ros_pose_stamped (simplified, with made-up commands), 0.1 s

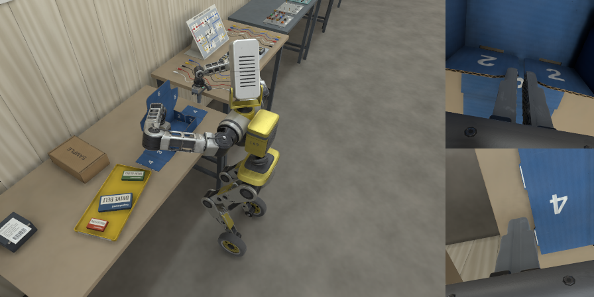R 462 -258 51, 0 6 -100, -4 100 6, 0. L 442 168 75, 1 -1 -100, -100 -4 -1, 8. Base. Camera -373 1042 1199, 31 -62 -72, -88 -47 3
right_pose: {position: {x: 0.4617, y: -0.2577, z: 0.0515}, orientation: {x: 0.021, y: -0.999, z: -0.028, w: 0.000}}
right_gripper: {position: 0.0000}
left_pose: {position: {x: 0.4423, y: 0.1679, z: 0.0748}, orientation: {x: 0.722, y: -0.692, z: 0.004, w: 0.000}}
left_gripper: {position: 0.0080}
base: {forward: 0.0000, left: 0.0000, turn_left: 0.000}

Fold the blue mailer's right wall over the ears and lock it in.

right_pose: {position: {x: 0.4633, y: -0.2573, z: 0.0501}, orientation: {x: 0.021, y: -0.999, z: -0.027, w: 0.002}}
left_pose: {position: {x: 0.4447, y: 0.1701, z: 0.0600}, orientation: {x: 0.722, y: -0.691, z: -0.001, w: 0.000}}
left_gripper: {position: 0.0123}
base: {forward: -0.0001, left: 0.0001, turn_left: 0.000}
